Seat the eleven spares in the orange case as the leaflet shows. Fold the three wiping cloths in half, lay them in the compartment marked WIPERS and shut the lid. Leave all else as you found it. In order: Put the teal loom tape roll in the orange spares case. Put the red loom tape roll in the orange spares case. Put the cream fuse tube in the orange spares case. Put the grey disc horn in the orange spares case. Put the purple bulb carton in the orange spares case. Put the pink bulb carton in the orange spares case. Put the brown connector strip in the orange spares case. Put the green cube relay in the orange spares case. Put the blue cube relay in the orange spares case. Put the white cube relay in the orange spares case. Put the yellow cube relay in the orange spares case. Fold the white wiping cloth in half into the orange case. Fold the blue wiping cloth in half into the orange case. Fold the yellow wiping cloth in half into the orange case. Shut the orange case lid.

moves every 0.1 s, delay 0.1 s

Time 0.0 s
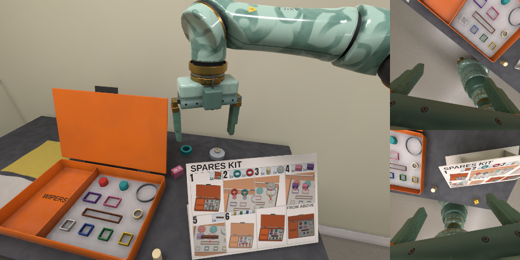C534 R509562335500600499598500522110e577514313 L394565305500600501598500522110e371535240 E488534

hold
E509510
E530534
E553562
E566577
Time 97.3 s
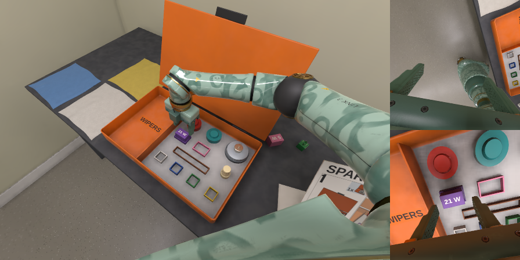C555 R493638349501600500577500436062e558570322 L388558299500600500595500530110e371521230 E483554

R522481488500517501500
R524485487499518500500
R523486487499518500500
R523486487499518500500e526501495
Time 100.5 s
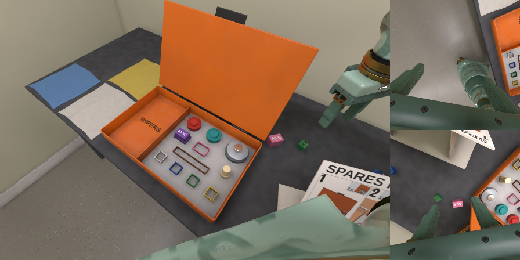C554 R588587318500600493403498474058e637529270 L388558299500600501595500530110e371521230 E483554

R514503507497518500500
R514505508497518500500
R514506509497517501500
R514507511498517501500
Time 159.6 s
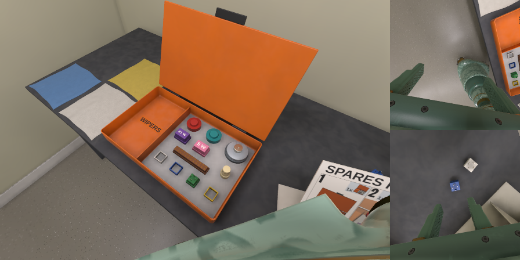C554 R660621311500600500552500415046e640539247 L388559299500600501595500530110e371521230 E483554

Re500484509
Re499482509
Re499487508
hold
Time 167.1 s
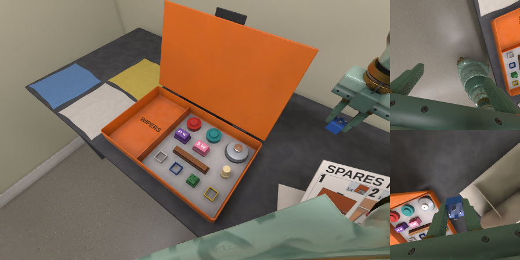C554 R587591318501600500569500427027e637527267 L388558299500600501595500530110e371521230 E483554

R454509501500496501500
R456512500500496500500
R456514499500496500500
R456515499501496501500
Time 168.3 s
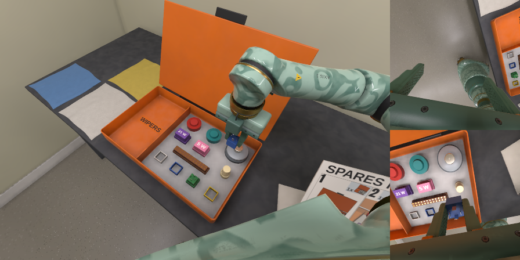C555 R528609317500600500580500440027e599564315 L388559299500600500595500530110e371521230 E483554

R458519500e460500517
R458519500e460503512
R459518500e460504509
R465516500e465502506
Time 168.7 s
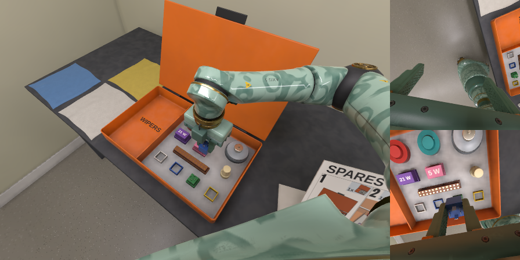C555 R509618317500600500580500440027e581564322 L388558299500600500595500530110e371521230 E483554

R471514501
R478510501
R486507500
R493503500e492499501
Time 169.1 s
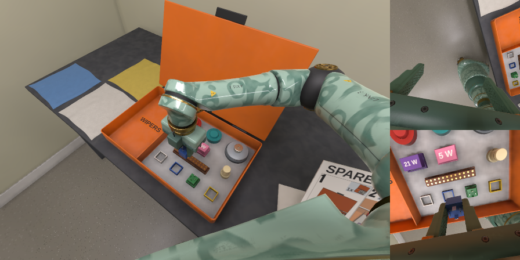C555 R495624317500600501580500440027e567566324 L388559299500600500595500530110e371521230 E483554

R498501500500500500500
hold
hold
hold
hold
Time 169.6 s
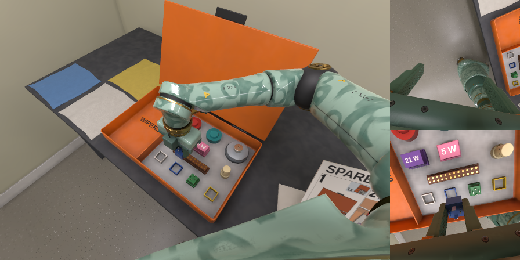C555 R493625317500600501580500440027e565566324 L388558299500600500595500530110e371521230 E483554

Re499493503
Re498482506
Re496474508
Re495471508
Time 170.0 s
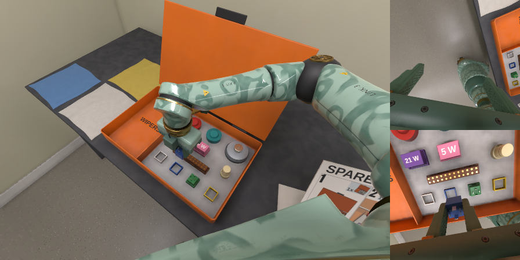C555 R493625317500600501580501440027e565562325 L388558299500600500595500530110e371521230 E483554

R500499499e493471507
Re494476505
hold
hold
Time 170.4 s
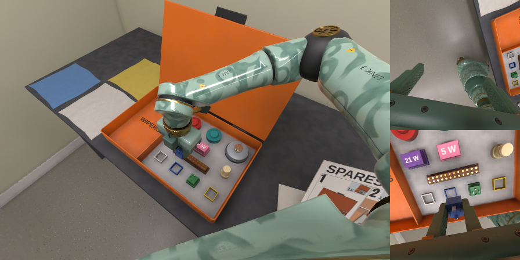C555 R493625317500600501580501440027e562550328 L388558299500600500595500530110e371521230 E483554

R501499500
hold
hold
R498503499
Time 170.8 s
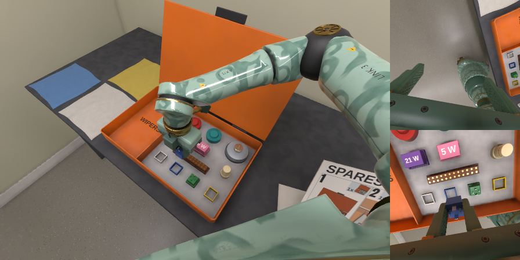C555 R493625317500600501580500440027e562550328 L388558299500600500595500530110e371521230 E483554

R496508499
R493514499
R490519499
R489521500
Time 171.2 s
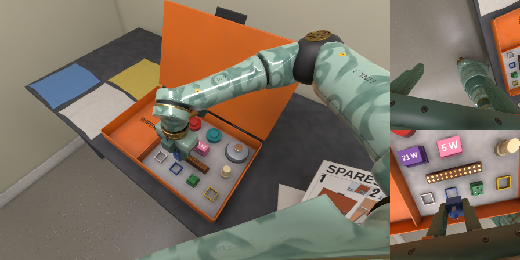C555 R491630317500600500580500440027e560552328 L388558299500600500595500530110e371521230 E483554

R491523500
R494524499
R498524499
R499520500
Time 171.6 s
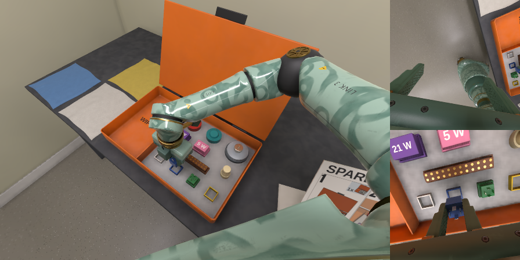C555 R487640317500600500580500440027e555559326 L388558299500600500595500530110e371521230 E483554

R500515500
R500509499
hold
hold
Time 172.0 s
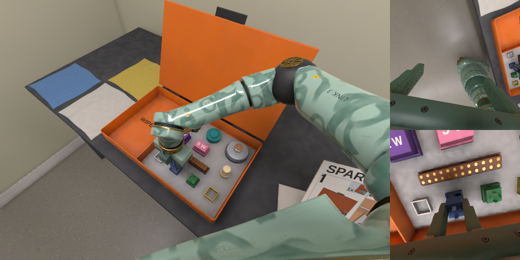C555 R487646317500600500580500440027e554563325 L388558299500600500595500530110e371521230 E483554

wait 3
R501500500
R501501500
R500503500
R500504500500499500500
R500504499
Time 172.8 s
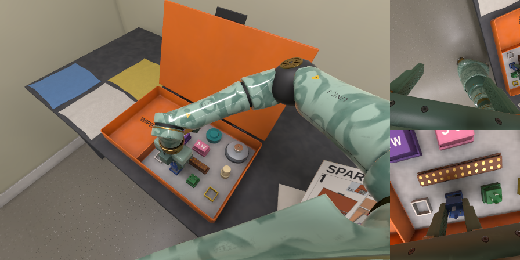C555 R487647317500600500580500440027e554563325 L388558299500600500595500530110e371521230 E483554

R500503499
R500503500
R500503500
R500504500
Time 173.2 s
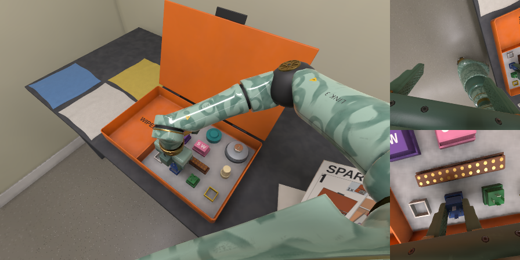C554 R487649317500600500581500441027e553564324 L388558299500600500595500530110e371521230 E483554

R500504500
R501504500
R501504500
R501504500
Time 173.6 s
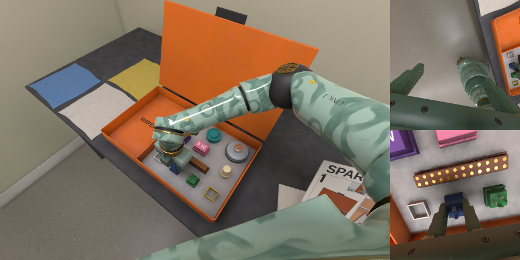C554 R487651317500600500581500441027e553566324 L388558299500600501595500530110e371521230 E483554

R500503500
R500502500
R500501500
R501501500
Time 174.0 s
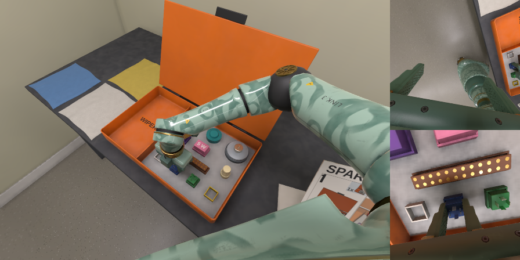C554 R487652317500600500581500441027e553567324 L388558299500600500595500530110e371521230 E483554

hold
R500500500
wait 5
R501500500500500500513
hold
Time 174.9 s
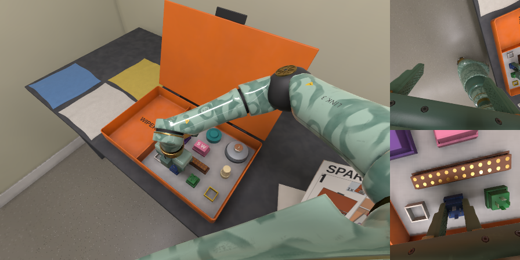C554 R487652317500600500581500441028e553567324 L388558299500600501595500530110e371521230 E483554

hold
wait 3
R500493500
R500485500
R500477499
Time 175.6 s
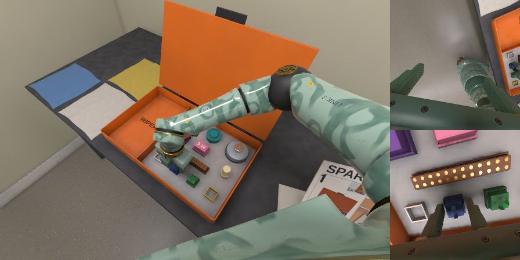C555 R487651317500600500581500441040e553566324 L388558299500600500595500530110e371521230 E483554

R502472499
R507466499500501500500
R515463498500502500500
R526467498500503500500
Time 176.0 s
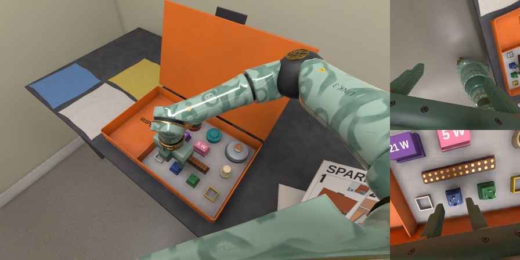C555 R489639317500600501580501441040e556558327 L388558299500600500595500530110e371521230 E483554

R535473497499504500500
R539477496499505500500
R540478497500505499500
R540479497500505499500
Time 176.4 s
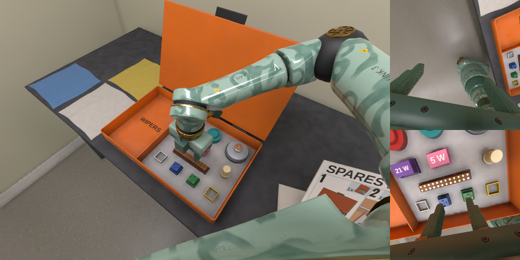C555 R502626316499600501577501436040e571549328 L388558299500600500595500530110e371521230 E483554

R540479497499505500500
R541479497499506500500
R541479498500506499500
R541480499500506499500
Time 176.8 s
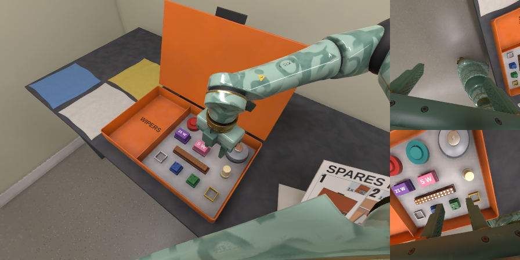C555 R520616315499600501571501430040e590543324 L388558299500600500595500530110e371521230 E483554

R541480500499506499500
R542481501499507499500
R542481501500507500500
R542481501500507500500
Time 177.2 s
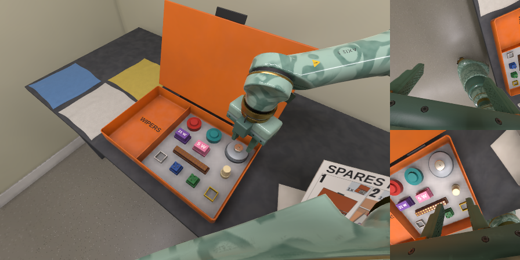C555 R538608315499600501564501424040e609537313 L388558299500600500595500530110e371521230 E483554

R542481502499507499503
R541481502499507499500
R541481502500507499500
R542482502500508499500
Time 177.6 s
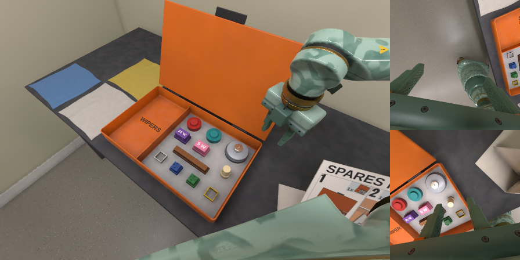C554 R556599316499600500556501417043e626536296 L388558299500600500595500530110e371521230 E483554

R542482502500508499500
R543483501500507499500
R544485500500507499500
R545489499500508500500
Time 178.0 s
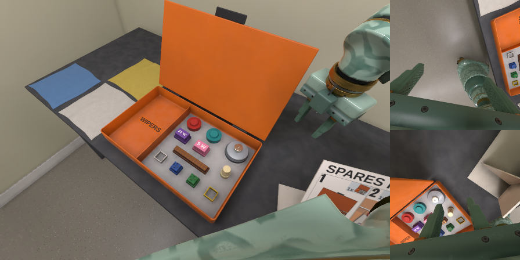C554 R574591317499600501546501411043e635539277 L388558299500600500595500530110e371521230 E483554

R545493498499510500500
R546497496499511499500e505511464
R546500495500511499500
R546502494500511499500
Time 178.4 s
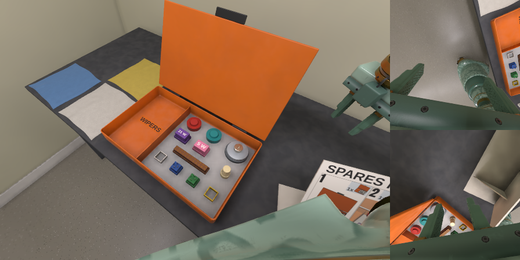C554 R594587316499600500533501406043e639544260 L388558299500600501595500530110e371521230 E483554

R547504493499511499500
R547504493499511499500e499502474
R546504494500511499500e498503477
R546504494500511499500e499501479
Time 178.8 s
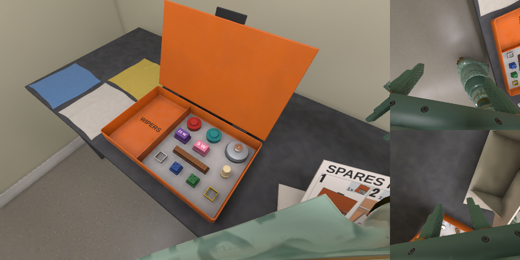C554 R614589313499600500518500402043e639545246 L388558299500600501595500530110e371521230 E483554

R547504493500511499503e498499484
R546504493500511499500e498499487
R546504493500511499500e499500491
R546504493500511499500e499500495
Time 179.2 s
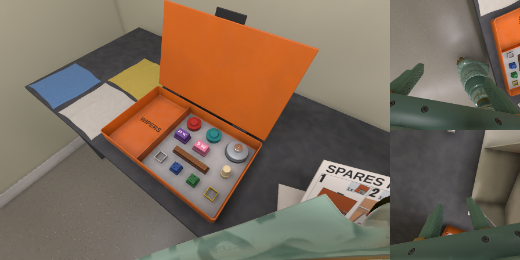C554 R633590311499600501501501400043e638546239 L388558299500600501595500530110e371521230 E483554

R546505493500511499500e499498496
R545509493499511499500
R543514494499511499500e501503503
R540521495500509499500e499508505
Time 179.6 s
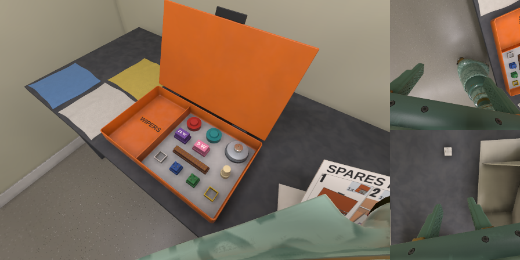C554 R653593308499600500484500401046e638545237 L388558298500600501595500530110e371521230 E483554

R536528495500506499500e500511508
R531533496500505499500
R527535497500505499500
R522532498500504499500
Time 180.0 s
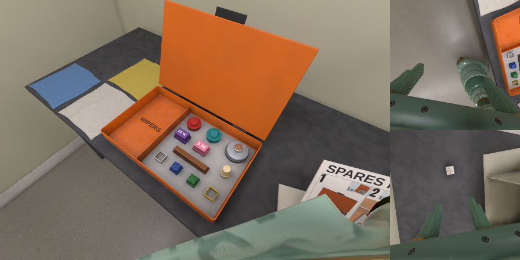C554 R669605306499600500474500404046e638549241 L388558299500600501595500530110e371521230 E483554

R518527498500503499500
R514520498
R510514499500501499500e498509505
Re499506503
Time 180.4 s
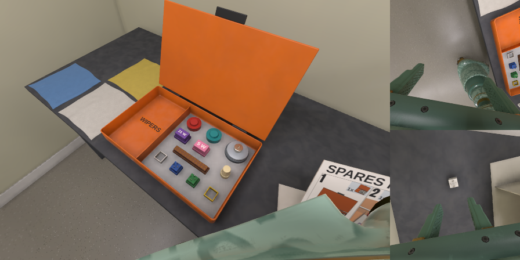C555 R677617305499600500469500405046e638553245 L388558299500600501595500530110e371521230 E483554

R501501499
R500500499
hold
hold
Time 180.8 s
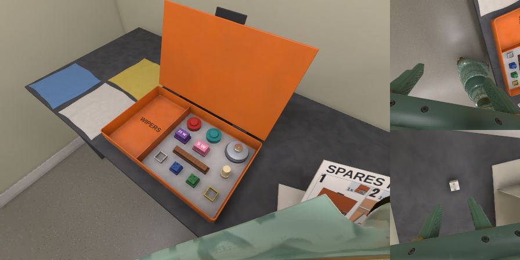C554 R678619305500600500469500405046e638554246 L388558299500600501595500530110e371521230 E483554

Re502492501
Re503483501
R500499500e503478501
Re503479503
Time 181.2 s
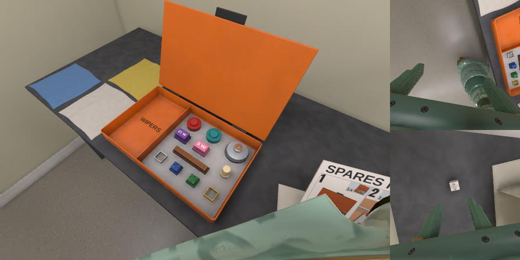C554 R678619305500600500469500405046e638551246 L388558299500600501595500530110e371521230 E483554

Re502480504 Le500500500
Re501479506
Re501481507
R500499500501500500500e501482507
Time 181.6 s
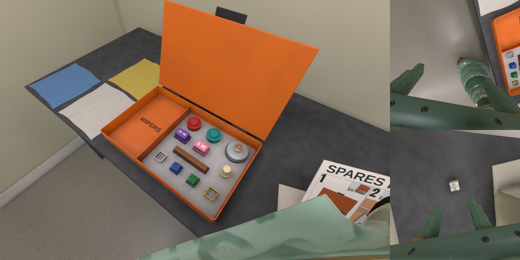C554 R678619305500600500469500405046e640541248 L388558298500600500595500530110e371521230 E483554

Re500483506
Re500483510
Re499483511
Re499485511
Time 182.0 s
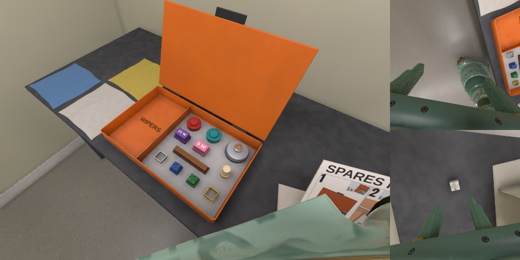C554 R678619305500600500469500405046e639534252 L388558299500600501595500530110e371521230 E483554

R500499500e498485511
Re499491508
hold
hold
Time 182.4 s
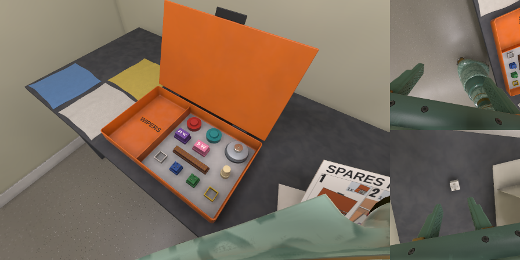C554 R678619305500600500469500405046e639528256 L388558299500600501595500530110e371521230 E483554

hold
R501507499
R501515500
R500523501
R500530501
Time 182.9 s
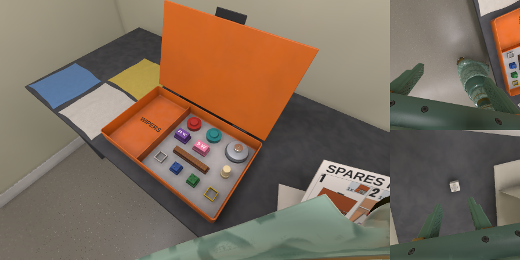C554 R678622305500600500469500405046e639529257 L388558299500600501595500530110e371521230 E483554

R501532500
R500531500
R500525500500500499500
R500517500
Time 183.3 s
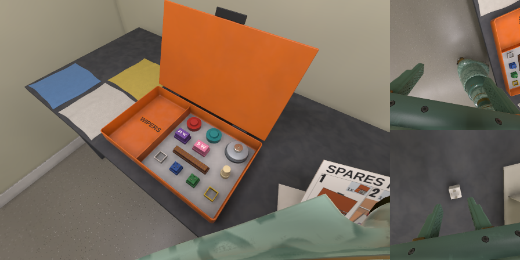C554 R678636305499600500469500405046e638536264 L388558299500600501595500530110e371521230 E483554

R500509499
hold
hold
R500499500
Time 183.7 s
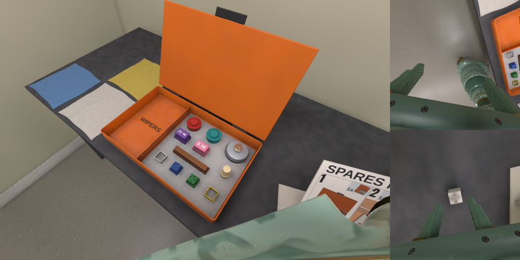C554 R678641305500600500469500405046e638539268 L388558299500600501595500530110e371521230 E483554

R500500500
R500503500
R500507500
R500511500
R500513499499500500500
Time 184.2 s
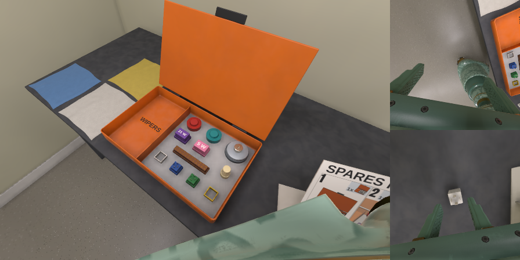C554 R678643306500600500469500405046e638540269 L388558299500600501595500530110e371521230 E483554

R499514500
R500515500
R501515499
R500515499
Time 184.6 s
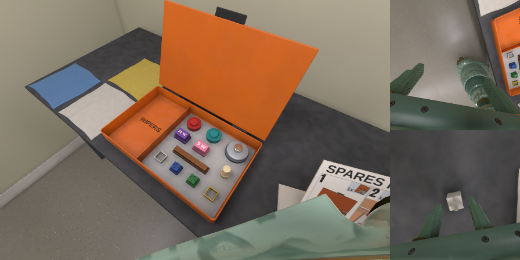C554 R678649305500600499469499405046e636544275 L388558299500600501595500530110e371521230 E483554

R500512500
R500508500
R500504499
hold
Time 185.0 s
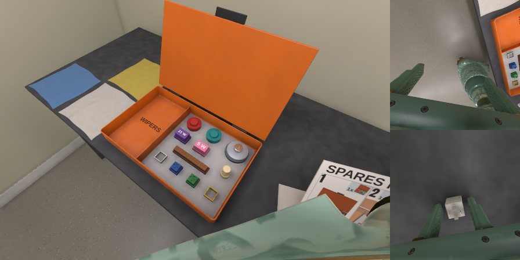C555 R678654305500600499469499405046e634548279 L388558299500600500595500530110e371521230 E483554

R500500500
hold
hold
R500499500500500500494
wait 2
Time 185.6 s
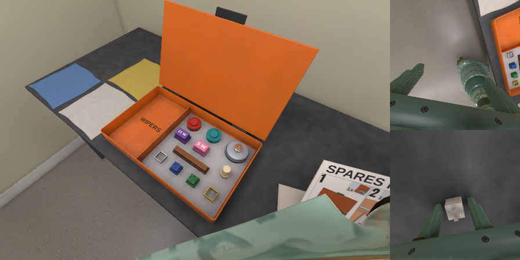C554 R678655305500600499469499405044e633549280 L388558299500600500595500530110e371521230 E483554

R500500500500500500494
hold
R500500499500500500494
hold
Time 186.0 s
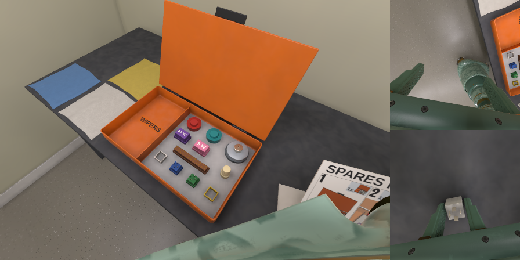C554 R678655305500600499469499405034e633549280 L388558299500600500595500530110e371521230 E483554

R500500500500500500494
hold
R500500500500500500494
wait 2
R500493499
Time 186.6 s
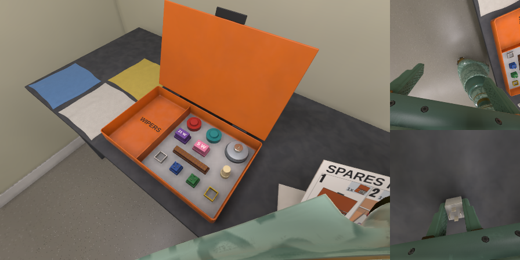C554 R678655305500600499469499405027e633549280 L388558299500600501595500530110e371521230 E483554

R500486499
R500478499
R499470499e509478477 Le501500500
R499462500
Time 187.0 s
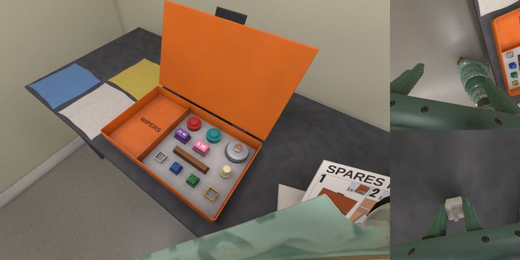C555 R678649305500600499469499405027e636544275 L388558299500600500595500530110e371521230 E483554

R500456500
R499454500
R497454499
R492455500
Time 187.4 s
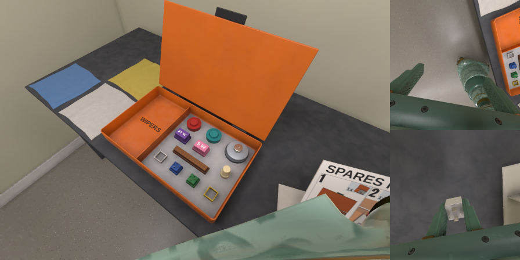C554 R678631305501600499469500405027e638532263 L388558299500600500595500530110e371521230 E483554

R488456501500501501500
R484458501
R479461502e495477482
R473464503
